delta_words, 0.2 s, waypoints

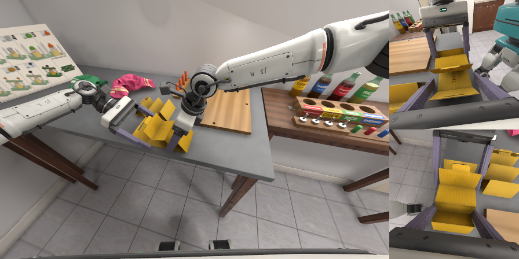R -75 383 315, -39 91 10, 24 0 97, 99. L -156 382 334, 80 57 -19, -24 0 -97, 117. Base. Head -1 47. Camera 399, 0 74 68, 100 0 0

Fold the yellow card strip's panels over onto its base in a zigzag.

R right 1 down 6 tipaway 0 close 7 L left 1 away 1 tipaway 0 E501500
